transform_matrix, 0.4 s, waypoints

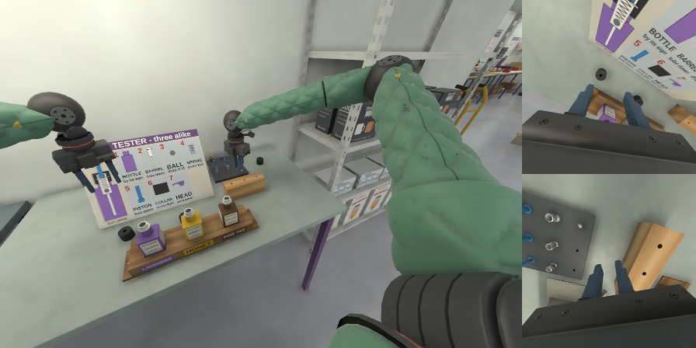R 800 -245 102, -1 0 -100, -86 -51 1, 23. L 720 203 212, 0 0 -100, 34 -94 0, 54. Base. Camera 143 -39 540, 73 -36 -58, -44 -90 0
right matrix: 0.506 -0.863 -0.008 0.800 -0.863 -0.506 0.001 -0.245 -0.005 0.006 -1.000 0.102; gripper: 0.023
left matrix: 0.939 0.344 -0.003 0.720 0.344 -0.939 0.001 0.203 -0.003 -0.002 -1.000 0.212; gripper: 0.054
base: 0.000 0.000 0.000

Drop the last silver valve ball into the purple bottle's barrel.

right matrix: 0.506 -0.862 0.000 0.871 -0.862 -0.506 0.000 -0.282 0.000 0.000 -1.000 0.060
left matrix: 0.939 0.344 -0.004 0.720 0.344 -0.939 0.000 0.203 -0.004 -0.001 -1.000 0.212
